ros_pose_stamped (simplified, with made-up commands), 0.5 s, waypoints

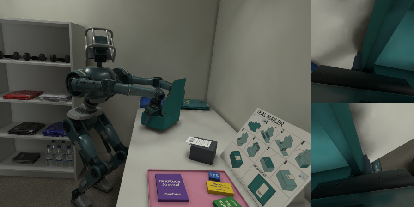R 482 -43 46, -34 0 -94, -1 -100 0, 9. L 490 197 44, -30 1 -95, -2 -100 0, 9. Base. Camera 1107 -1132 502, -45 86 -25, 87 48 7
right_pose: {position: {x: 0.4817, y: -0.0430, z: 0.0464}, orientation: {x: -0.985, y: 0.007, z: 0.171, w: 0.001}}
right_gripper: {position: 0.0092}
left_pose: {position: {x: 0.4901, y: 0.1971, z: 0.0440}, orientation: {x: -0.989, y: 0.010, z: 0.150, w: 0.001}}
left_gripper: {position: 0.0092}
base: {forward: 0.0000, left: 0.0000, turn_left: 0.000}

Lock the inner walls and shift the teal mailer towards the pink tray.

right_pose: {position: {x: 0.4818, y: -0.0432, z: 0.0457}, orientation: {x: -0.986, y: 0.008, z: 0.169, w: 0.000}}
right_gripper: {position: 0.0055}
left_pose: {position: {x: 0.4901, y: 0.1971, z: 0.0439}, orientation: {x: -0.988, y: 0.011, z: 0.151, w: 0.000}}
left_gripper: {position: 0.0062}
base: {forward: 0.0022, left: -0.0095, turn_left: 0.015}
